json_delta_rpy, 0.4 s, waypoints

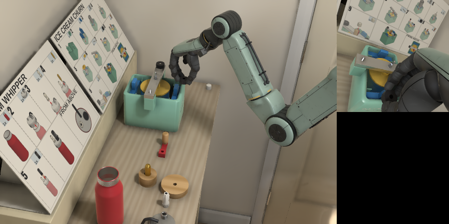R 626 -164 217, 0 0 -100, 96 -27 1, 19, tips 20 36 148, 31 74 150, 8 74 149, -13 51 67. Camera 185 1074 1068, 29 -74 -60, -92 -40 4

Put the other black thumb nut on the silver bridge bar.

{"arm": {"position": {"x": 68.2, "y": 56.6, "z": 0.0}, "rotation": {"roll": 0.3, "pitch": 0.1, "yaw": 13.7}, "grip": 0.04, "thumb": {"thumb_x": 1.2, "thumb_y": 17.2, "thumb_z": -5.5}, "index": {"index_x": -1.5, "index_y": -8.7, "index_z": -2.0}, "middle": {"middle_x": -0.3, "middle_y": -8.7, "middle_z": -3.6}, "ring": {"ring_x": 0.0, "ring_y": 0.0, "ring_z": -0.1}}}
